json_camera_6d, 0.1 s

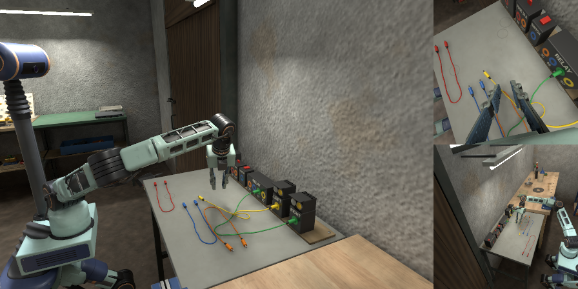R 9 153 1017, -3 75 66, 99 -7 13, 28. Base. Camera 559, -3 -95 -30
{"arm": {"position": [0.009, 0.153, 1.017], "rotation": [-0.145, -0.656, 0.741, 0.989, -0.073, 0.129], "gripper": 0.028}, "base": [0.000, 0.000, 0.000]}

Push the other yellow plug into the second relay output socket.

{"arm": {"position": [-0.019, 0.159, 1.040], "rotation": [-0.361, -0.738, 0.570, 0.911, -0.149, 0.385], "gripper": 0.028}, "base": [0.000, 0.000, 0.001]}
